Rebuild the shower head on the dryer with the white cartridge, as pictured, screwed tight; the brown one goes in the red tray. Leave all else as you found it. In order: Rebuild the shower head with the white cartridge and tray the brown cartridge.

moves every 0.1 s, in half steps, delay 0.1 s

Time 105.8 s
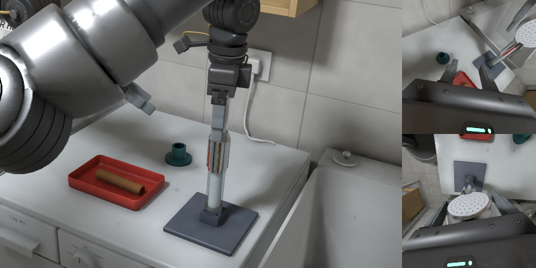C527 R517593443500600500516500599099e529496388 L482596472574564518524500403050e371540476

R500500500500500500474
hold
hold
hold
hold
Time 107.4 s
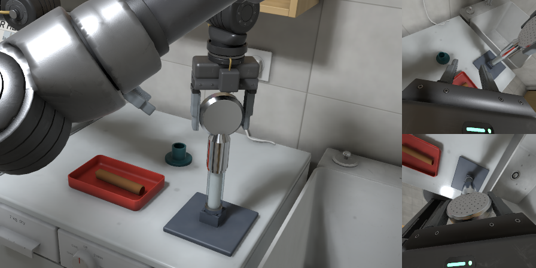C527 R517593444500600500600500505083e532501387 L482596472574564518524500403050e371540476

R500500500500616500500e509516500
R499500498500618500500
R499500498500616500500
R499500498500618500500
R498500501500618500500
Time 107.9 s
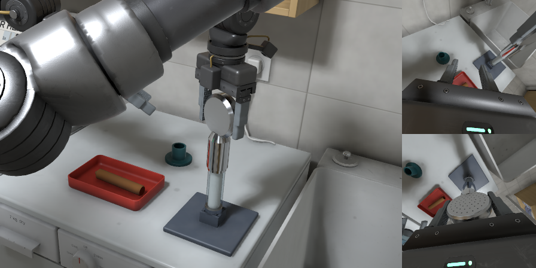C527 R517593443500600500554500416083e534504387 L482597472574564518524500403050e371540476

R498500501500616500500e498498501
R498500501500618500500
R500500500501616502500
R500500500501616502500
R500500500501618502500e499496498
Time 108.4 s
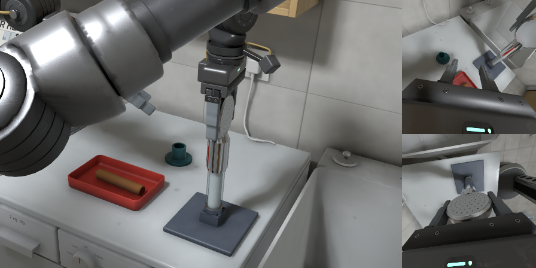C527 R517593443501600500463500407083e534504387 L482597472574564518524500403050e371540476

R498500501500616500500
R498500501500614500500
R498500501500594500500
R500500500501576502500
R500500500501566502500
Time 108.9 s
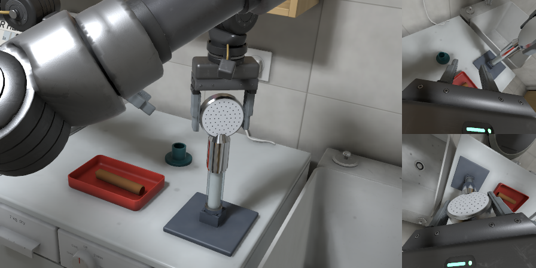C527 R517593443500600500401500489083e534504388 L482596472574564518524500403050e371540476

R500500500500564500500e497492499
R498500501500556500500
R498500501500546500500
R498500501500536500500
R500500500500528500500
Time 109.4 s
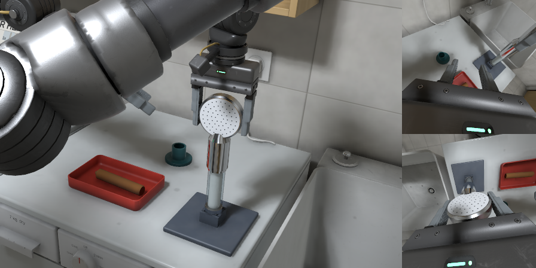C527 R517593443500600500408500539083e534504388 L482596472574564518524500403050e371540476

R500500500500520500500
R500500500500516500500
hold
hold
hold
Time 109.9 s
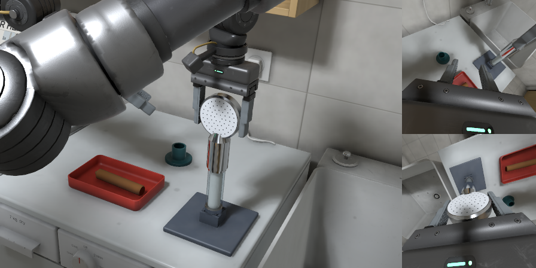C527 R517593443500600500414500552083e534504388 L482596472574564518524500403050e371540476

R500500500500510500500
R500500500500512500500
hold
hold
R500500500500512500525
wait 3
R499498498
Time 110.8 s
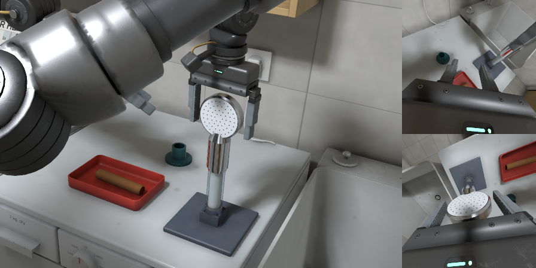C527 R517593443500600500417500555108e534504388 L482596472574564518524500403050e371540476

R498492496500500500500
R497484495500496500500
R497470490500494500500
R496460482500492500500
R493452468500490500500
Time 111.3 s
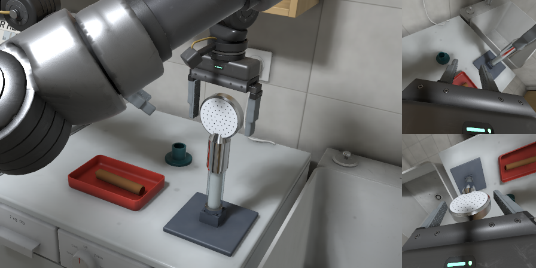C527 R517590442500600500416500554108e534502386 L482597472574564518524500403050e371540476

R490448453500490500500
R487448437500490500500e496462433
R486452427500490500500e487452424
R486458427500492500500e490462427
R486466436500494500500e493474436
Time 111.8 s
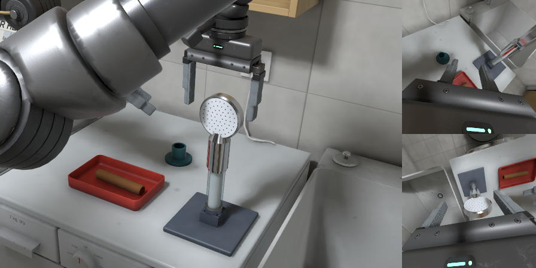C527 R515579432500600500412500548108e533494372 L482597472574564518524500403050e371540476

R490478453498496501500e493480454
R496486473498496501500e490484471
R498494487e494490487
R498498496
hold
